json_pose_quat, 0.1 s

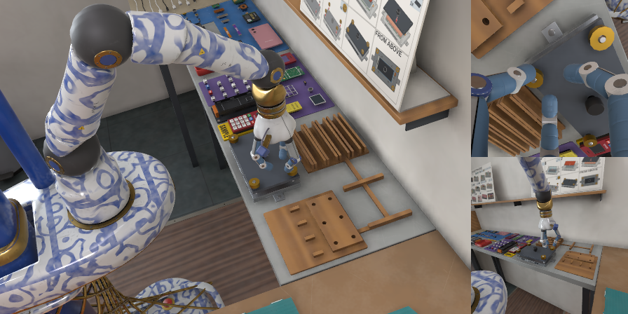R 467 -111 938, 0 -1 -100, -33 94 -1, 33, tips 0 -24 147, 21 13 146, -21 12 146. Base. Camera 189 -841 1695, 18 72 -68, 91 -38 -17
{"arm": {"position": [0.467, -0.111, 0.938], "rotation": [0.002, 0.168, -0.986, 0.006], "gripper": 0.033, "thumb": [0.000, -0.024, 0.147], "index": [0.021, 0.013, 0.146], "middle": [-0.021, 0.012, 0.146]}, "base": [0.000, 0.000, 0.000]}

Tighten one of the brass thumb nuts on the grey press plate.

{"arm": {"position": [0.489, -0.112, 0.933], "rotation": [-0.002, 0.328, -0.945, 0.005], "thumb": [0.000, -0.024, 0.146], "index": [0.021, 0.012, 0.146]}}
